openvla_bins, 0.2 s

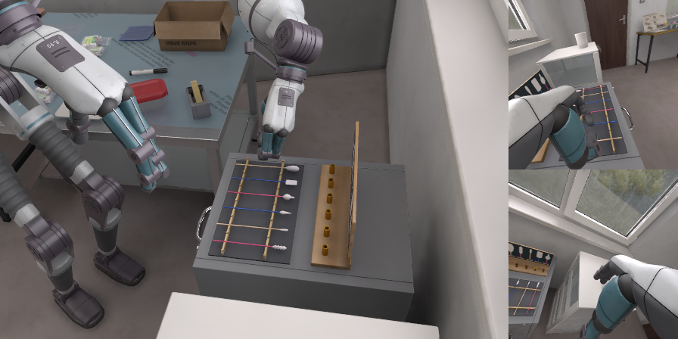R -181 -24 592, 7 72 69, 82 35 -44, 119, tips 21 -14 152, 30 130 154, 6 130 155. L 17 -41 1034, -27 71 65, -4 -68 73, 2, tips 24 -42 132, 27 -73 135, 8 -54 92. Camera 1492, -7 -72 -69

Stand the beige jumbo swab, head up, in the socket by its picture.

128 128 128 128 128 128 255 128 128 128 128 128 128 128 128 128 130 137 138 123 128 131 5 128 128 128 128 128 128 128 128 128
